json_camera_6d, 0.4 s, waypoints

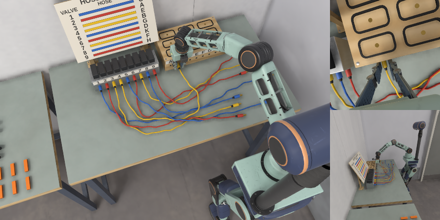R 71 -232 1509, -3 28 96, 95 -30 12, 26. Base. Camera 1295, -3 -45 -89
{"arm": {"position": [0.071, -0.232, 1.509], "rotation": [-0.317, -0.912, 0.260, 0.948, -0.295, 0.120], "gripper": 0.026}, "base": [0.000, 0.000, 0.000]}

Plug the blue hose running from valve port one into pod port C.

{"arm": {"position": [0.090, -0.241, 1.463], "rotation": [-0.182, -0.943, 0.279, 0.983, -0.173, 0.056], "gripper": 0.026}, "base": [0.000, 0.000, 0.000]}
